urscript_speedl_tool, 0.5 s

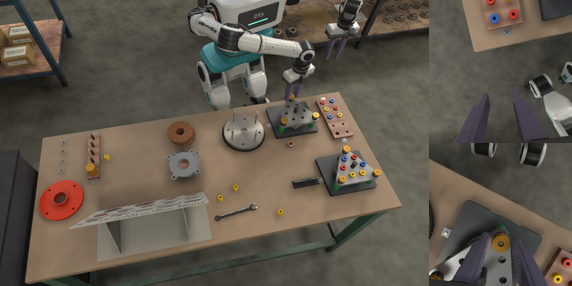R 349 1052 927, 0 100 0, 87 0 50, 40. L 556 994 1129, 0 100 0, -99 0 -13, 37. Base. Camera 1157, 0 84 54, 100 0 0

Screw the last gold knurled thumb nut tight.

speedl(in_tool([0.000, 0.000, -0.001, 0.01, 0.00, -1.91]), a=5) # right
rq_move(176) # right
speedl(in_tool([0.000, 0.000, 0.000, 0.00, 0.00, 0.00]), a=5) # left
rq_move(181) # left
set_base([0.000, 0.000, 0.000])
